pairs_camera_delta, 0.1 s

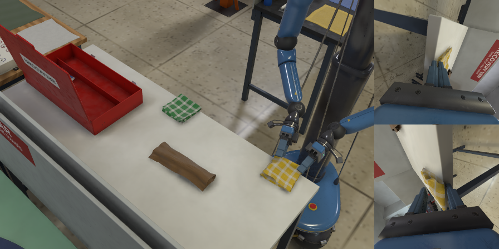R 391 133 1662, -38 89 -26, 28 38 88, 48. L 470 187 1627, -68 72 -10, -28 -38 -88, 4. Base. Camera 1305, 3 -69 -72

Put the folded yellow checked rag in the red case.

R: position x=+1 y=+0 z=+0 rotation rx=-0.1 ry=+0.0 rz=+0.0 | L: position x=+4 y=-2 z=+3 rotation rx=-0.1 ry=+0.0 rz=+0.0 grip=-4 | base forward=+0 left=+0 turn_left=+0.0
